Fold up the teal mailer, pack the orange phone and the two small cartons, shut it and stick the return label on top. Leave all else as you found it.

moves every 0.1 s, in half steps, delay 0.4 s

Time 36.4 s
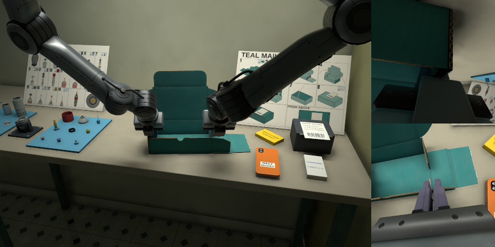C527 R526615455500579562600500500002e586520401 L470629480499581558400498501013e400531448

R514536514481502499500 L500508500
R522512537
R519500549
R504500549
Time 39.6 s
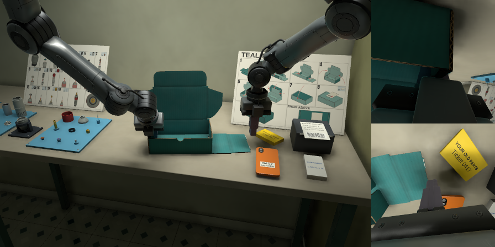C527 R560625471500600500600500500000e592517411 L470629480499581559400499500013e400531448

R501520503
R502540505
R499540504
R497532501
R498524499
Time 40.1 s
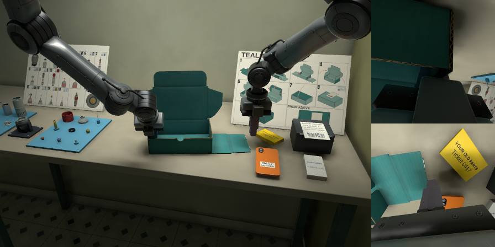C527 R559625471500600500600500500000e592517411 L470629480499581558400499500013e400531448

R496516499
R492506499
R484504498
R483500500
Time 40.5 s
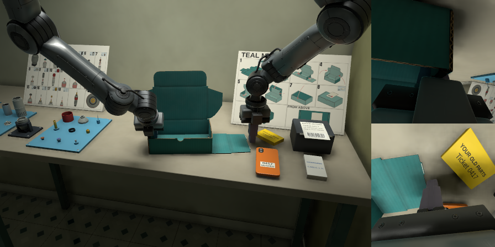C527 R559633471500600500600500500000e588520414 L470630480499581558400499500013e400531448

R487496499
R490490498500500506500
R490486498500500511500
R487482499500500517500
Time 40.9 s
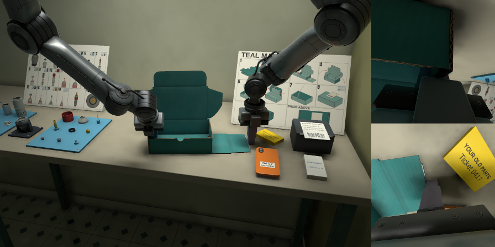C527 R558635471501600500600499500000e587521414 L470630480499581558400499500013e400531448

R486478498500500522500e509492488
R483474500500500526500
R478476500499500530500
R475480498501500530500
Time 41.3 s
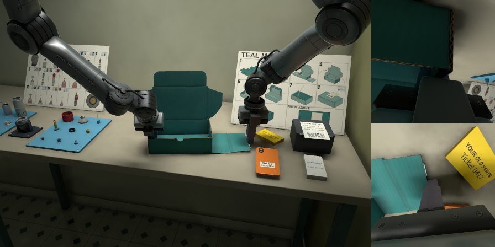C527 R558633471498600500600502500000e588520414 L470630480499581558400499500013e400531448

R470486499501500529500
R462498498499500523500
R455508499500500515540
R455508499505502504540
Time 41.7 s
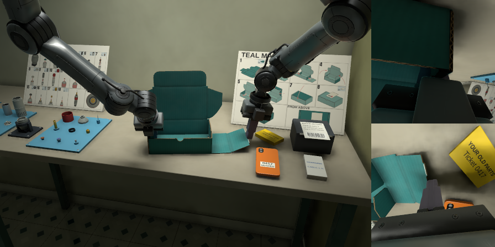C527 R556628471481598500598519500000e591518412 L470630480499581559400499500013e400531448

R468496498510504496540
R475480497514506497540
R482466497517506500538e507482449
R468460498522504500500
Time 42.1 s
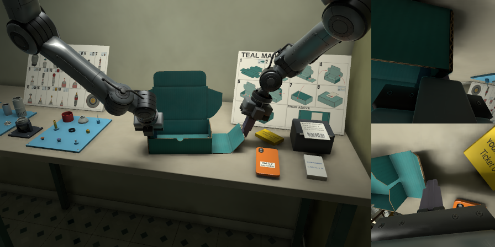C527 R550627472466594500594534500000e590519412 L470630480499581559400499500013e400531448

R469464496522506498500
R467472497520508504500
R460482499519506512500
R449490499517504517500
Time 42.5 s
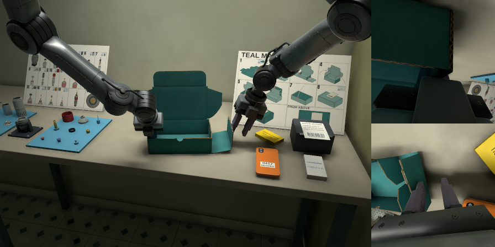C527 R545623472468594511595532499041e591517405 L470630480499581558400499501013e400531448

R441498498512504518500
R439506497508504512500
R444510499505502504500e463524485
R447510498504502495500
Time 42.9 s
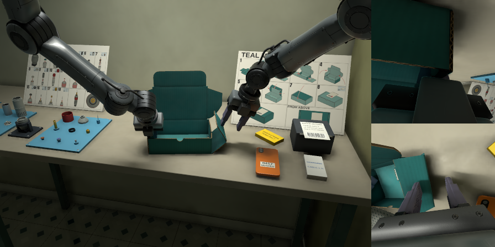C527 R538617472467590527594535500050e590514395 L470630480499581558400499501013e400531448

R453510498504502484490
R471510501504500478500
R488512504503500475500
R496512505504502474500
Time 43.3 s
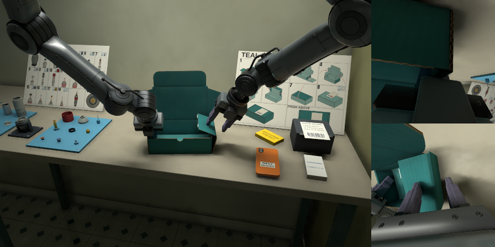C527 R525617472459585534590543500050e584517391 L470630480499581558400499501013e400531448

R500512506504502474500
R500518511507502471500
R504526517510502470500
R508532518512500475500
